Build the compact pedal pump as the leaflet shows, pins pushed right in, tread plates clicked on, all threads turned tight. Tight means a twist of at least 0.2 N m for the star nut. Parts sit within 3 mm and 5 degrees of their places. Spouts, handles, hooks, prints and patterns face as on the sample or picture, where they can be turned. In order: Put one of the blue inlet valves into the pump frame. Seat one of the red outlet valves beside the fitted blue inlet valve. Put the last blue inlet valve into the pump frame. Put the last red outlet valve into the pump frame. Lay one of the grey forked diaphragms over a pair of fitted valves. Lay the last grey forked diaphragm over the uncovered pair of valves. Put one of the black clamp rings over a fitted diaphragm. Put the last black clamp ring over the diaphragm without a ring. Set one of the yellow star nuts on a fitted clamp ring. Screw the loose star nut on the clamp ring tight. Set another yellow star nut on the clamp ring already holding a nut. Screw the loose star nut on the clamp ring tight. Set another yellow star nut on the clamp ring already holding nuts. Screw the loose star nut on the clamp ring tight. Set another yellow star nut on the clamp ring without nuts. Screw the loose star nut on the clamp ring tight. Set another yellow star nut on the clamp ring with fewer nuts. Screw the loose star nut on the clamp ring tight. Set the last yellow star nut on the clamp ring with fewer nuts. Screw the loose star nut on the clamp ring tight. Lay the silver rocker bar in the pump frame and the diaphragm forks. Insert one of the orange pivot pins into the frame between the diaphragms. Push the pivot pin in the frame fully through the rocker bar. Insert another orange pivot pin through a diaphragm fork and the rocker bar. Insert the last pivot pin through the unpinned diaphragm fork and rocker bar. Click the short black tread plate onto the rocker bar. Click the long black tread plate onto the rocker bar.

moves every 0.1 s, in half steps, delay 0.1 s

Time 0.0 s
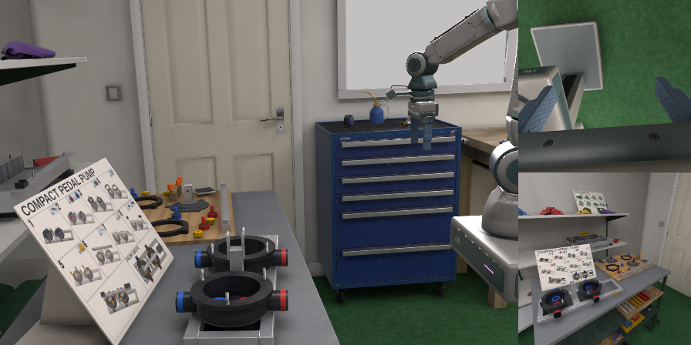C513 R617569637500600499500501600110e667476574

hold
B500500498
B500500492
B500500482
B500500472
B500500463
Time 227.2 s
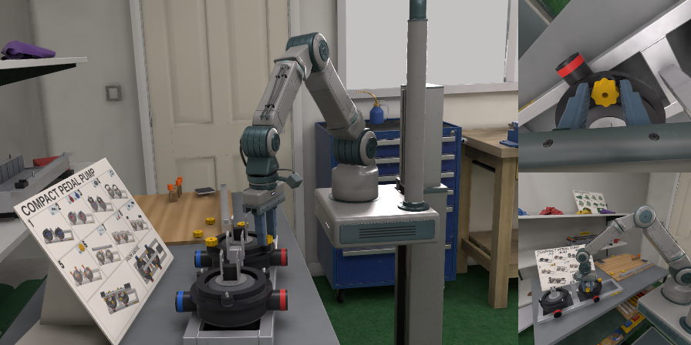C513 R502604548503600503466504406033e531499614

R500500500497428498500
R500500500498472499467
hold
hold
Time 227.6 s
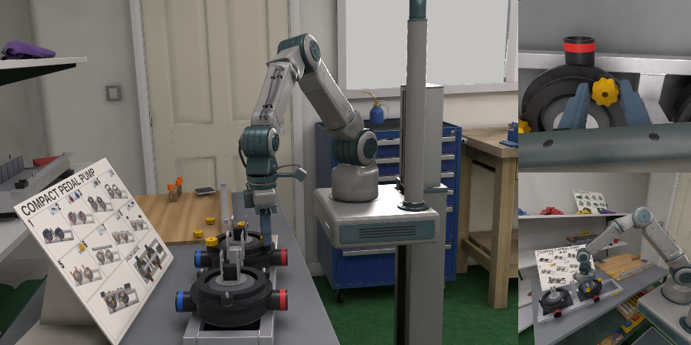C513 R502604548503600503508502400033e529500616

hold
hold
hold
R502500501500508500500
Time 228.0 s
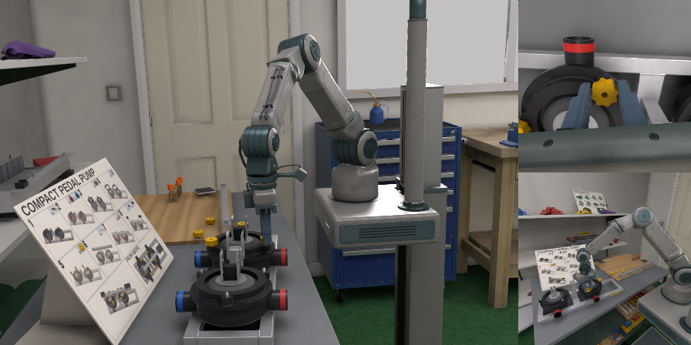C513 R502604548503600503508502400029e529500616

R502500501502546501500e520496490
R502500501503590502500
R502500501503616502500
R502500501505620504500
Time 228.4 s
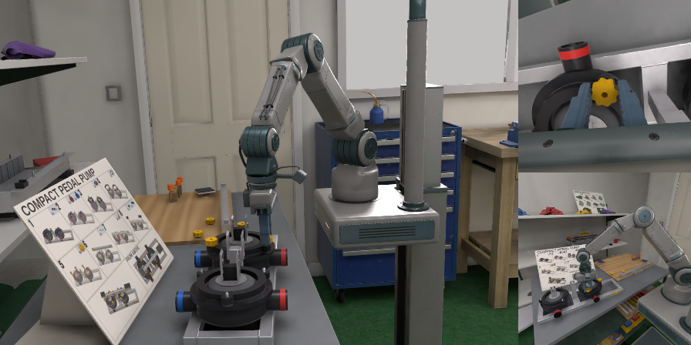C513 R502604548503600502466503406029e533499614

R502500501506620502500
R502500501506620502500
R503500502504620501500
R503500502504620501500e533500477
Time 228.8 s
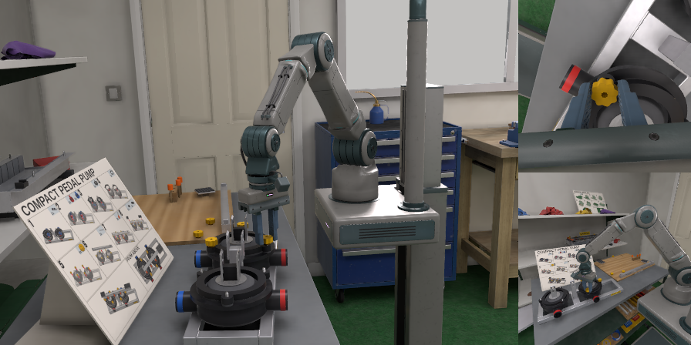C513 R502604548502600502407503464028e539498610

R503500502504620501500
R503500502504622501500
R503498502504622501500
R503498502506620502500
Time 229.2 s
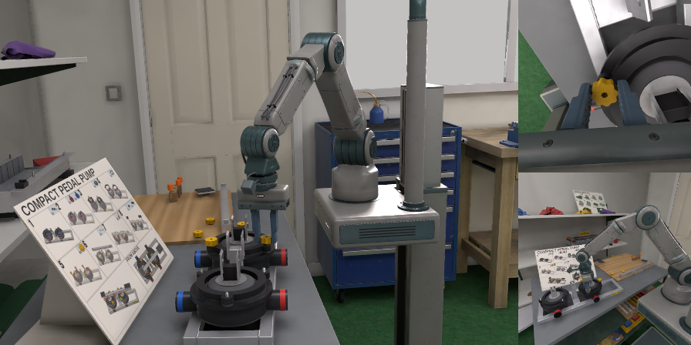C513 R502604548503600501412502547028e545498606

R503498502506620502500
R503498502506620502500e537508475
R506498502506620502500
R506498502508620503500
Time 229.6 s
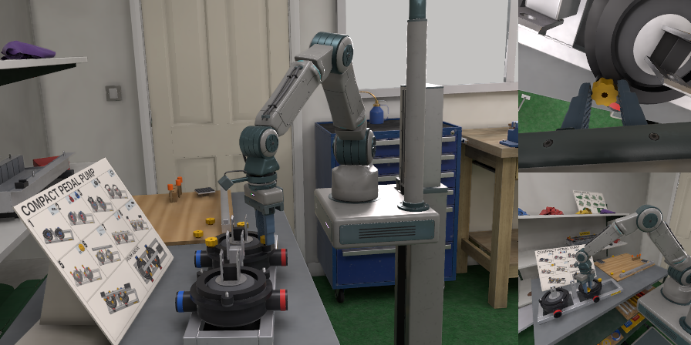C513 R501604548503600501477500597028e551499602

R506500502506620502500
R506500502507620500500
R506500502507620500500
R506500502507620500500
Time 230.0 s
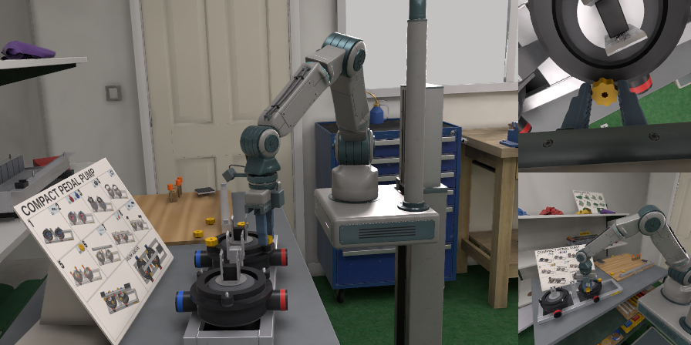C513 R501604548502600501559498581028e557501598

R506500502506620499500e533520470
R506500502506620499500
R506500502504620501500
R506500502504620501500
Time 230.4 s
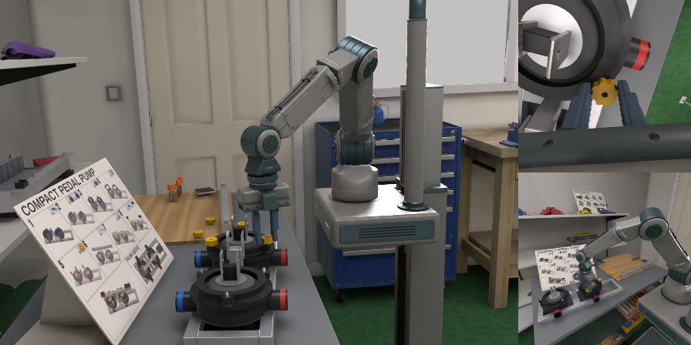C513 R501604548502600502600498509028e564505593

R506500502504620501500
R506500502506612502500
R504500501504572501500
R504500501504530501500
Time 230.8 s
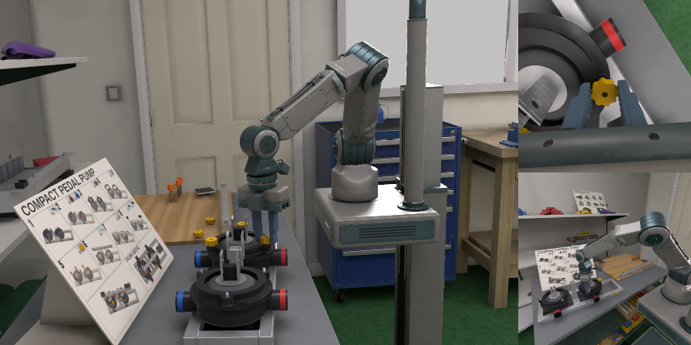C513 R501604548503600502576499435028e568509589

hold
hold
R504498501502498501510
R504498501502498501505e508506496
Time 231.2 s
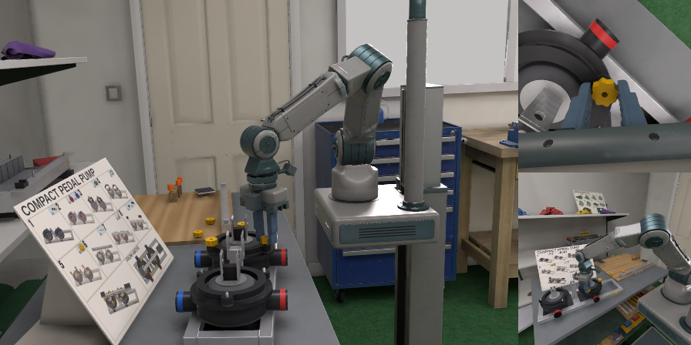C513 R501604548503600502571499430028e569509589

hold
R502502501501498498500
R500502500501492498500
R500500500498452499500
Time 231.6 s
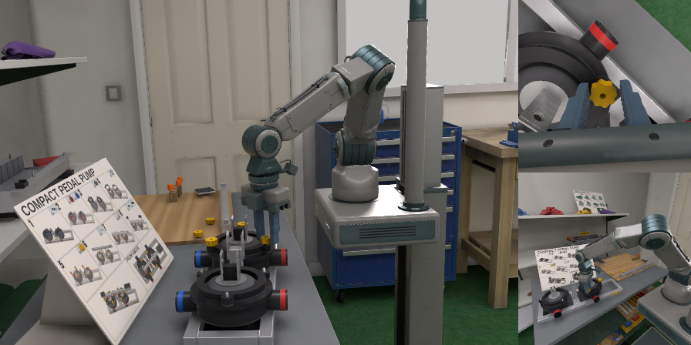C513 R502604548503600502572500431033e570510589

R500500500497408498500
R500498500495384496500
R501498498497380498500
R501500498497380498500
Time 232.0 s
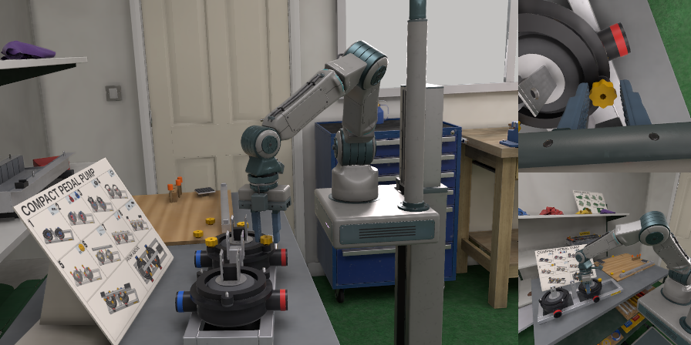C513 R502604548503600503599497487033e564505593

R501500498495380496500
R501498498496380495500e471484521
R500498500498380496500
R500498500497378498500
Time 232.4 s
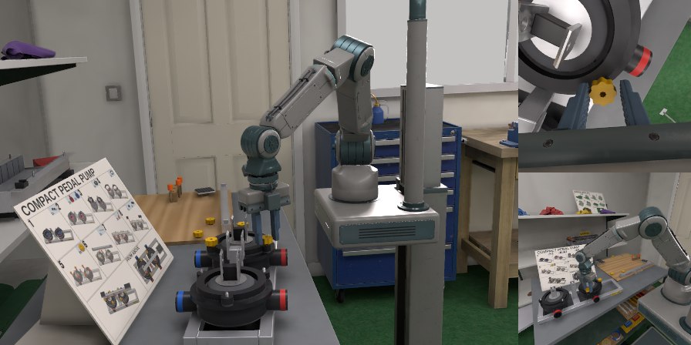C513 R502604548503600503575496566033e558502597

R499500502495378496500
R499500502495380496500
R500500500497382498500
R500500500497380498500
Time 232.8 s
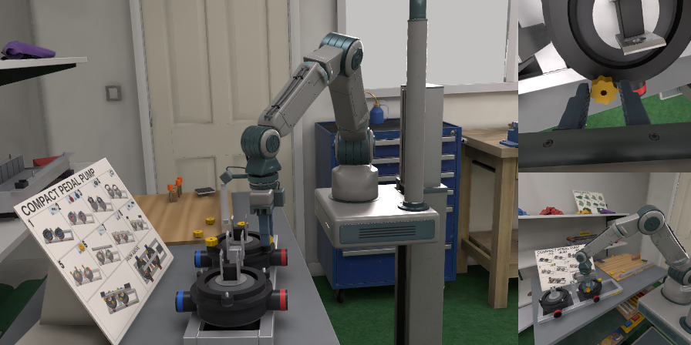C513 R502604548503600502499498600033e551499602

R499500502497380498500e475496516
R499498502497380498500
R502500501497380498500
R500500500497380498500
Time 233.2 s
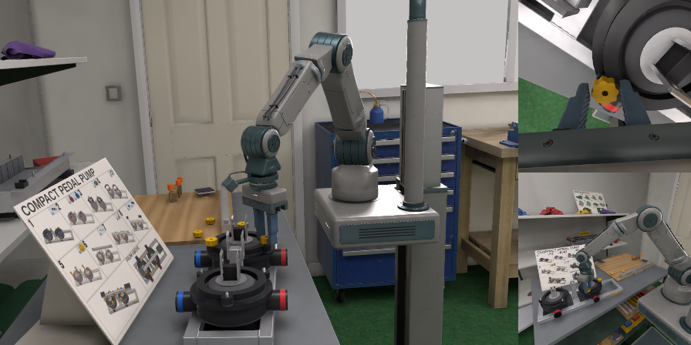C513 R502604548503600502424501565033e546498606

R500500500498380496500
R500500500497380498500
R499500502497380498500
R500500500497380498500
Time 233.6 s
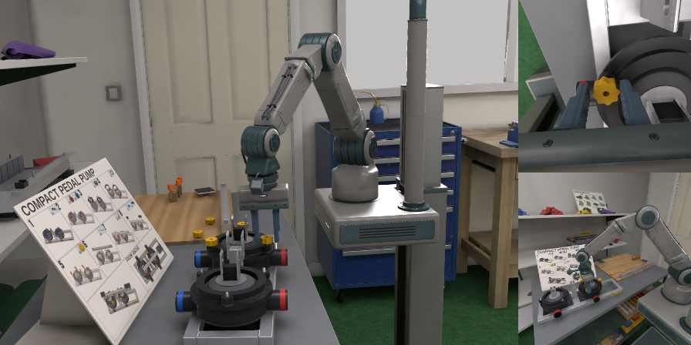C513 R502604548503600502401503485033e539498610

R500500500497380498500e477502513
R500500500497380498500
R500500500497380498500
R499500502497380498500
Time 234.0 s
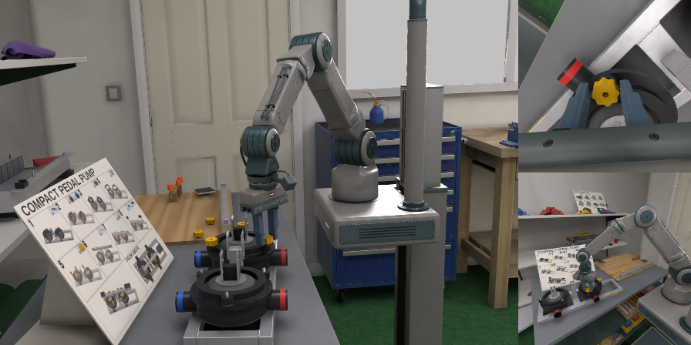C513 R502604548503600503446504416033e534499613

R499500502497388498500
R500498500498428499500
R500498500498472499467
hold
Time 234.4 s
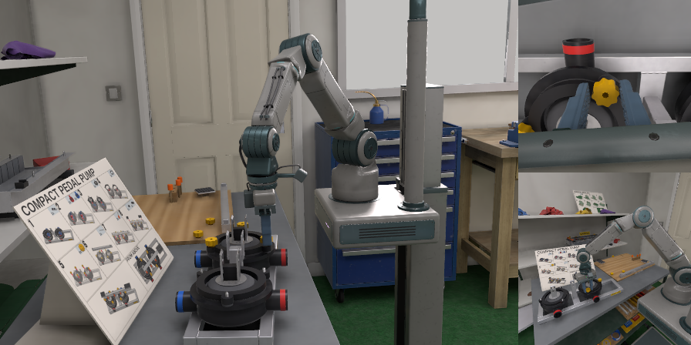C513 R502604548503600503507503400033e529500616

R500500500500500500500
hold
R499500502500508500500
R500500500502548501500
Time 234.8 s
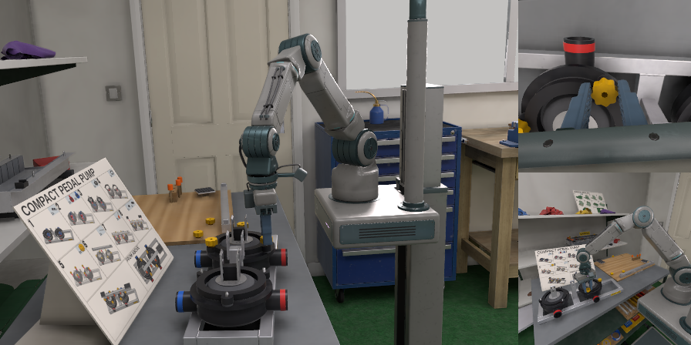C513 R502604548503600503508502400029e529500616

R500500500503592502500
R502500501505616504500
R500500503505620504500
R500500503506620502500e535496477
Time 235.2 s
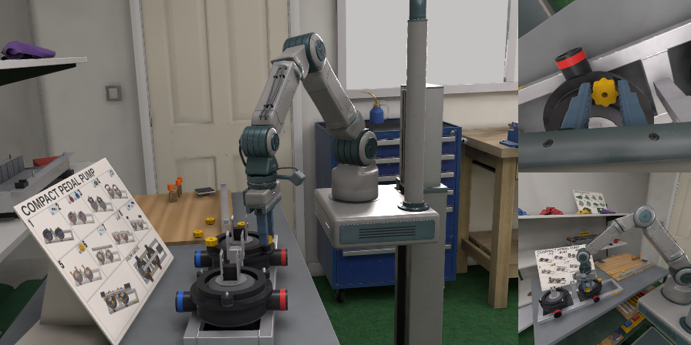C513 R502604548503600501447503415029e534498613

R500500503506620502500
R502500504507620500500
R502500504507620500500
R503500502504620501500
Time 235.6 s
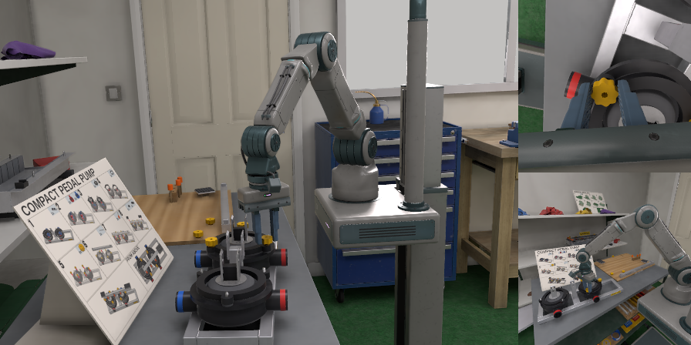C513 R502604548502600501401503485029e541498609

R503500502504620501500
R505500504504620501500
R505500504506620502500e534506475
R505500504506620502500
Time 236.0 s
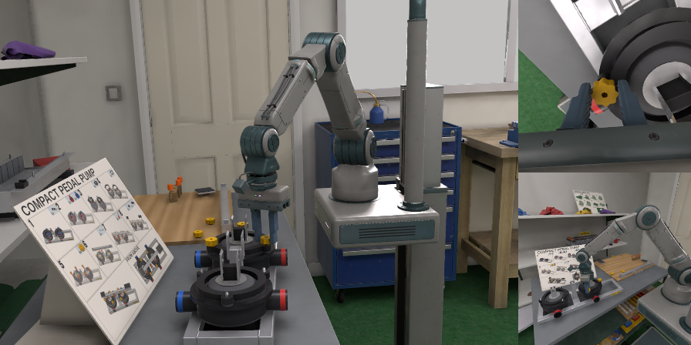C513 R501604548503600501424502565029e546498606

R505500504506620502500
R505500504506620502500
R506500502507620500500e536512472
R506500502507620500500
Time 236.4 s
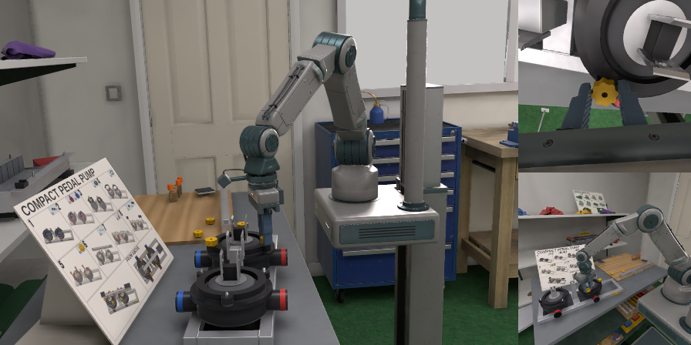C513 R501604548503600501499499600029e553500602

R506500502507620500500
R506500502507620500500
R506500502507618500500
R507500500507618500500
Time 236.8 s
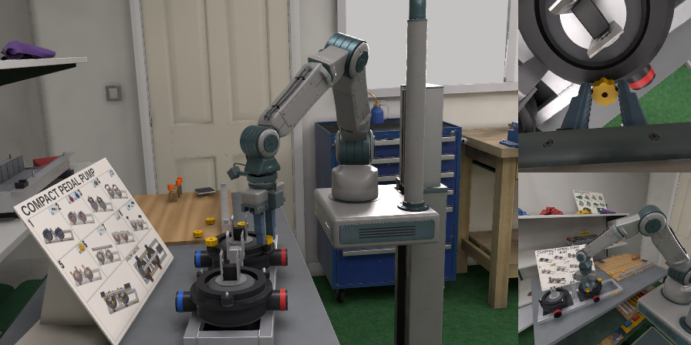C513 R501604548502600501575498567029e559502597

R507500500507620500500e534524468
R507500500506620499500
R506500499506620499500
R506500499504620501500
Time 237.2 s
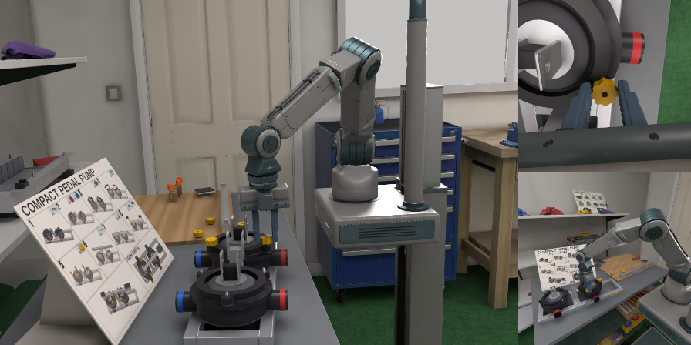C513 R501604548502600502599498488029e565506592

R506500499504612501500
R506500499504572501500
R504500501502530501500
hold
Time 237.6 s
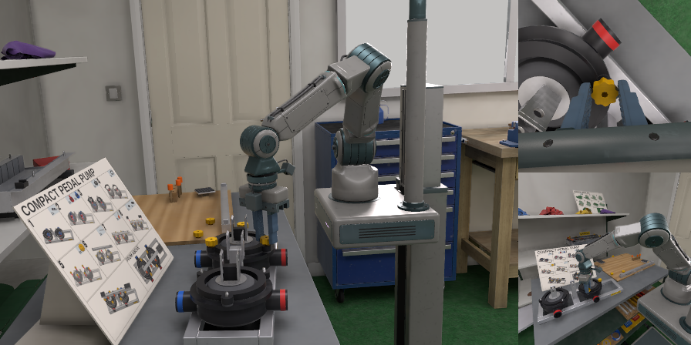C513 R501604548503600502572499431029e569509589

hold
R504500501503498500510
R504500501503498500504
R503500500502490501500e505504496
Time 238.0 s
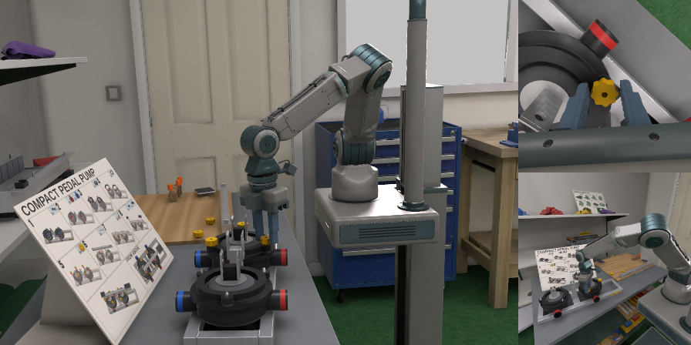C513 R502604548503600502571499430038e569509589

R500500500498452499500
R501500498497408498500
R500500497495384496500
R501500498495378496500
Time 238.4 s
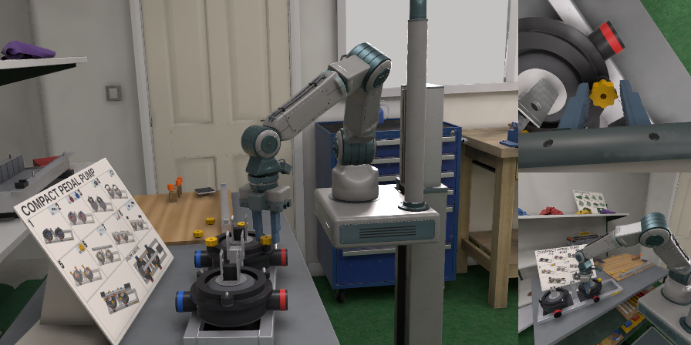C513 R502604549503600503594498465033e566506592

R501500498495378496500
R501500498495378496500e473484522
R501500498497378498500
R501500498497378498500
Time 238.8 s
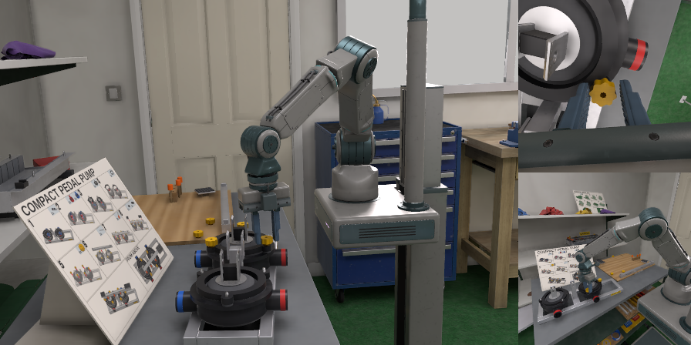C513 R502604548503600502588496548033e560503596

R503500500498378496500
R500498500496380495500
R500500500495380496500
R499498502495380496500
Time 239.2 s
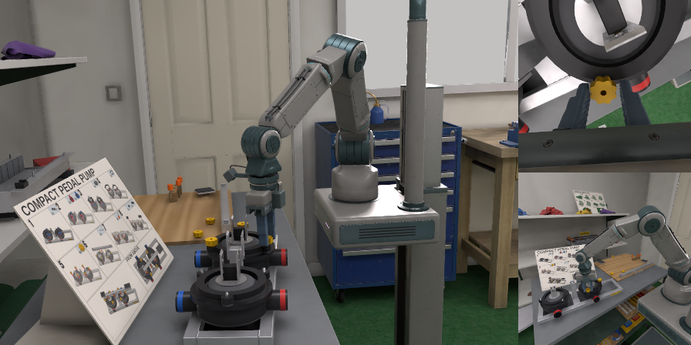C513 R502604548503600503520497598033e553500601

R500500503497380498500
R500500500497380498500e476494515
R500500500497380498500
R500500500497380498500
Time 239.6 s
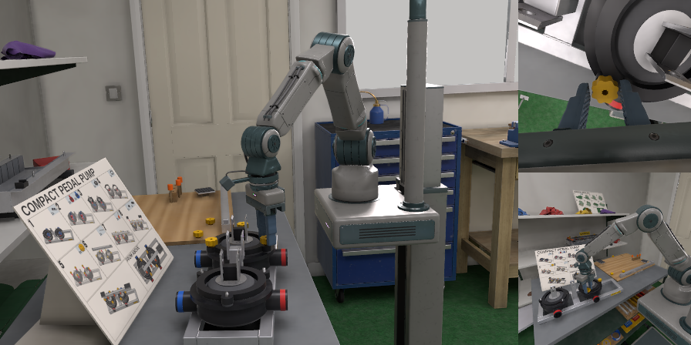C513 R502604548503600502439500579033e547499605

R498500499497380498500
R498500499497380498500
R500500500497380498500
R500500503497380498500
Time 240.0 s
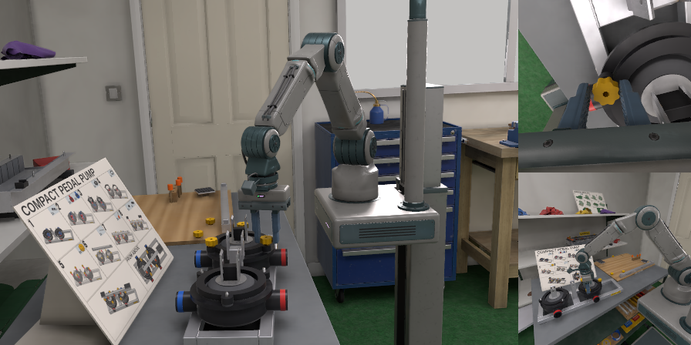C513 R502604548503600502400503507033e541498609

R500500500497380498500
R500500500497380498500e476502515
R500500500497380498500
R502500501497380498500
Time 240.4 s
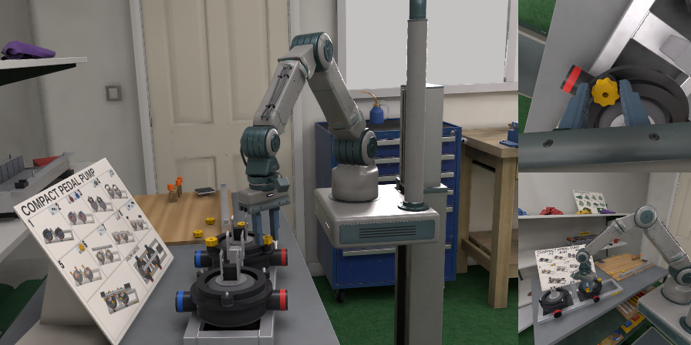C513 R502604548503600502430504429033e535499612

R499500502497380498500
R499500502497388498500
R500500500498428499500
R500500500500472500467
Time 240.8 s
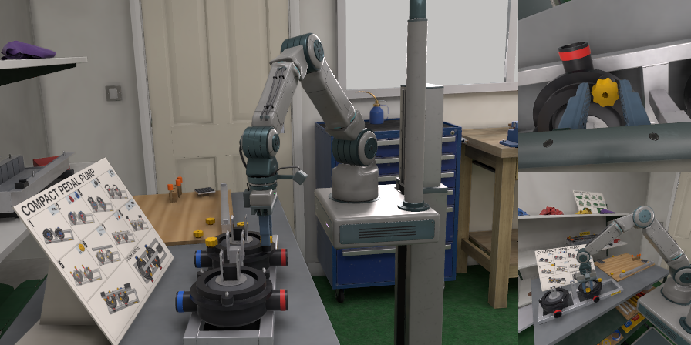C513 R502604548503600503503502400033e529500616

R500500500500496500500
hold
hold
R499500502500508500500
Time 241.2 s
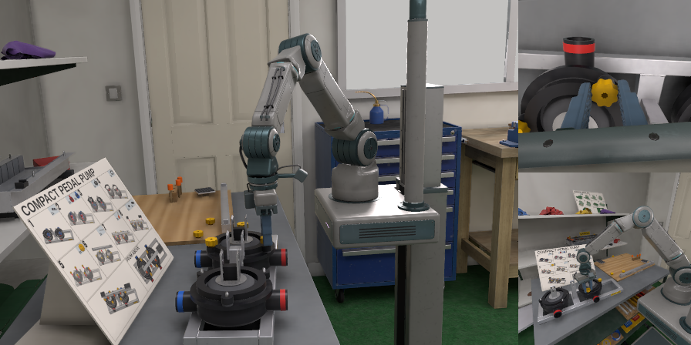C513 R502605548503600503508502400029e529500616

R500500500502546501500
R500500500502588501500
R500500500503612502500
R500500503505616504500
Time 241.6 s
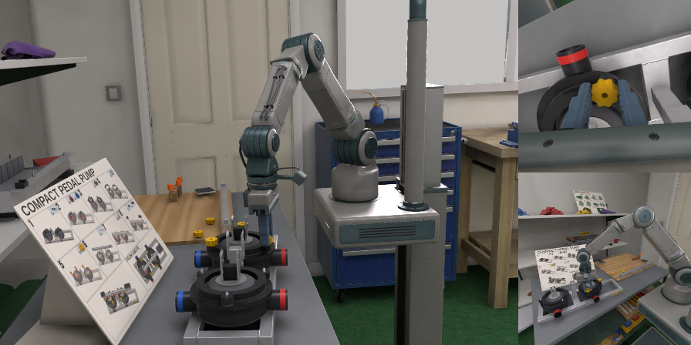C513 R502605548503600501458503409029e532499614

R500500503506616502500e537496478
R500498503506616502500
R502498504506616502500
R502498504507616500500
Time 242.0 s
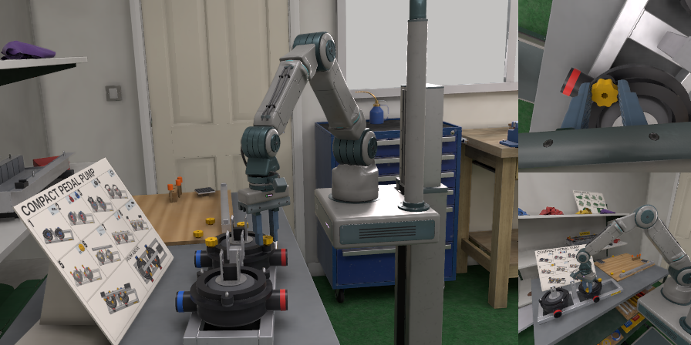C513 R502605548502600501405503470029e539498610

R502498504506616499500
R503498502504616501500
R505498504504616501500
R505498504506616502500e533504477
